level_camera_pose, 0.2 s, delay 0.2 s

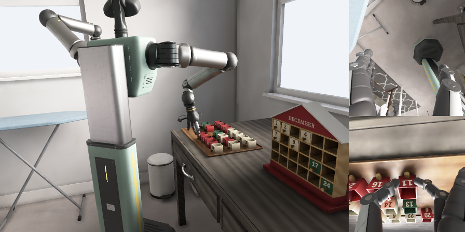R 115 472 1422, 21 98 3, -25 2 97, 28, tips 0 -24 145, 23 100 131, 0 22 147, -23 102 129. L -520 106 1681, 0 100 0, 91 0 -41, 126, tips 0 76 145, 23 -74 147, 0 -74 147, -23 -74 147. Base. Camera 1303, -1 24 97, 100 5 0
R529618606521598503475502597028t500500500i500500500m500500500r500500500 L370527670500600500591500459126t500500500i500500500m500500500r500500500 B500500500

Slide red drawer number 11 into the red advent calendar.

R530625606521598504475502597013t500508500i500503498m500492500
